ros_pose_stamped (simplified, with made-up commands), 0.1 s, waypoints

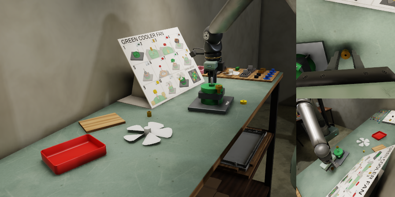R 509 -281 29, 0 0 -100, 13 -99 0, 33. Base. Camera 79 846 404, 53 -78 -33, -84 -54 -7
pose: {position: {x: 0.5087, y: -0.2811, z: 0.0289}, orientation: {x: -0.998, y: -0.064, z: -0.001, w: 0.000}}
gripper: {position: 0.0333}
base: {forward: 0.0000, left: 0.0000, turn_left: 0.000}

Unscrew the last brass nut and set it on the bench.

pose: {position: {x: 0.5075, y: -0.2785, z: 0.0538}, orientation: {x: -0.998, y: -0.068, z: -0.002, w: 0.000}}
base: {forward: 0.0000, left: 0.0003, turn_left: 0.000}
